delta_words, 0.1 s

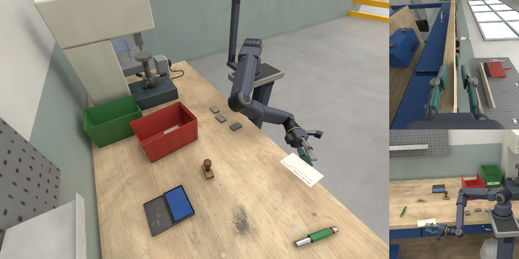R 399 595 392, 3 2 -100, 0 -100 -2, 30. Camera 596, -5 71 70, 100 7 0

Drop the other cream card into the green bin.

R left 16 near 7 tipaway 0 close 1
